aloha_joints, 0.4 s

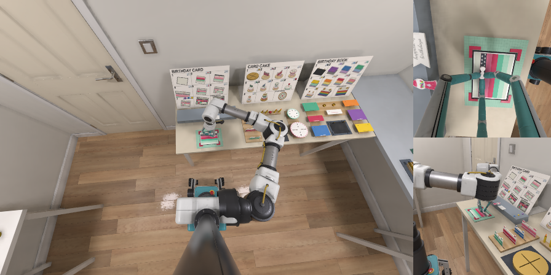R joints 86 30 -86 96 -99 90 88, 513 -31 20, 0 0 -100, -93 37 0, 9, tips 0 -11 199, 9 6 199, -9 5 200. Torso joints 286. Base. Camera 112 -6 984, 36 0 -93, -2 -100 0
[1.498, 0.523, -1.506, 1.672, -1.720, 1.566, 1.527, 0.05, 0.000, -0.011, 0.199, 0.009, 0.006, 0.199, -0.009, 0.005, 0.200, 0.286, 0.000, 0.000, 0.000]

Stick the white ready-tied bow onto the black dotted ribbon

[1.493, 0.524, -1.508, 1.671, -1.725, 1.561, 1.523, 0.00, 0.000, -0.008, 0.198, 0.004, 0.003, 0.198, -0.005, 0.002, 0.198, 0.286, 0.000, 0.000, 0.000]
